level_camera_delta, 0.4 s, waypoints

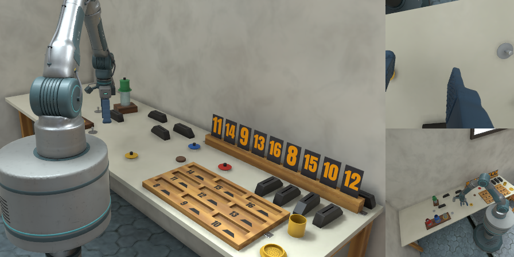R -366 603 1624, -2 100 4, -27 -5 96, 74. Base. Camera 740, 1 37 93, 100 -3 0

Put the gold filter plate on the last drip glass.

R599506387501500500500 B500500500
